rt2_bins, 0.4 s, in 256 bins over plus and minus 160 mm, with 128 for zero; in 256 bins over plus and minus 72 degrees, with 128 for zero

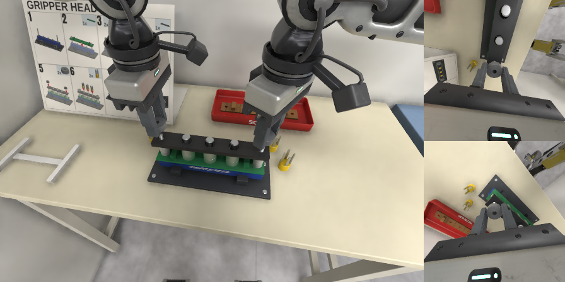R 350 -93 999, 0 0 -100, -73 68 0, 31. L 380 109 998, 0 0 -100, -98 17 0, 31. Base. Head 1 49. Camera 118 1 1251, 65 1 -76, 1 -100 0

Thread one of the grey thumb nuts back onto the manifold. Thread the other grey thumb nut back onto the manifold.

0 128 127 112 128 128 128 255 128 128 113 128 128 144 255 128 128 128 128 128
